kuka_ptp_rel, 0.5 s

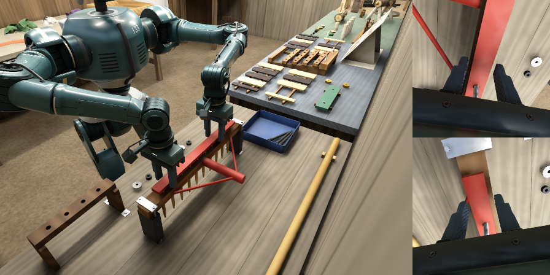R joints 103 31 -113 85 -77 75 -50, 522 -162 173, 1 0 -100, -99 -17 -1, 40. L joints 92 24 -95 90 91 -86 -14, 484 75 173, 1 1 -100, -98 -18 -1, 40. Torso joints 383. Base. Camera 953 -438 702, -56 56 -61, 71 70 -1

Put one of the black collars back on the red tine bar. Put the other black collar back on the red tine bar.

R: PTP_REL {A1 4.48, A2 1.27, A3 2.28, A4 2.86, A5 2.45, A6 4.60, A7 1.44}
R: GRIP(38.5)
L: PTP_REL {A1 3.73, A2 1.49, A3 3.11, A4 2.93, A5 3.36, A6 -4.54, A7 1.45}
L: GRIP(37.0)
